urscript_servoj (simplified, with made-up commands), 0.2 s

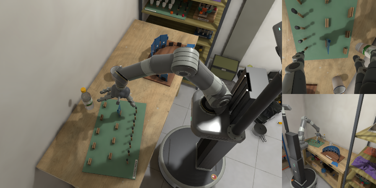R joints -27 32 -33 109 16 44 -32, 610 -2 151, 14 -1 -99, 99 -2 14, 152, tips 0 -93 176, 30 124 157, 0 90 179, -30 124 158. Torso joints 859. Base. Camera 361 697 1338, 9 -55 -83, -99 -15 0
servoj([-0.4633, 0.5578, -0.5693, 1.9096, 0.2754, 0.7645, -0.5577])
rq_move(0)
set_thumb([0.000, -0.093, 0.176])
set_index([0.030, 0.124, 0.157])
set_middle([0.000, 0.090, 0.179])
set_ring([-0.030, 0.124, 0.158])
set_torso([0.859])
set_base([0.000, 0.000, 0.0000])

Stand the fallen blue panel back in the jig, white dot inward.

servoj([-0.4552, 0.5412, -0.5712, 1.9315, 0.2740, 0.7559, -0.5689])
rq_move(25)
set_thumb([0.000, -0.081, 0.176])
set_middle([0.000, 0.078, 0.178])
set_ring([-0.030, 0.125, 0.157])
set_base([0.000, 0.000, 0.0004])
